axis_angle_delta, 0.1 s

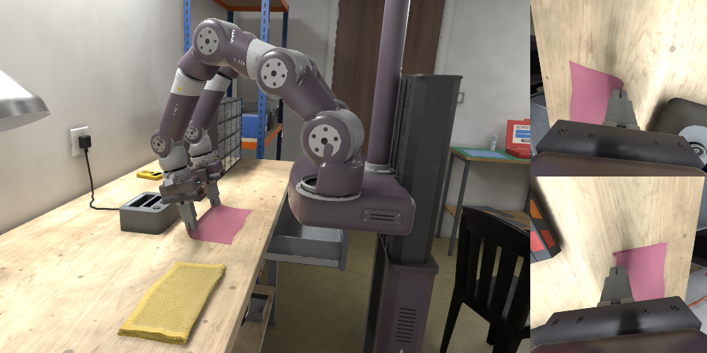R 391 -118 179, -28 1 -96, -96 2 28, 2. L 397 72 180, -27 1 -96, 96 1 -27, 2. Base. Camera 86 906 562, 14 -95 -27, -99 -16 4

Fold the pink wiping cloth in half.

right position: 0.4 -0.1 0.0; rotation: -0.33 -0.94 0.00 0.3; gripper: 0.0
left position: 0.5 0.1 0.0; rotation: 0.23 -0.96 0.15 0.3; gripper: 0.0
base: 0.0 0.0 0.0
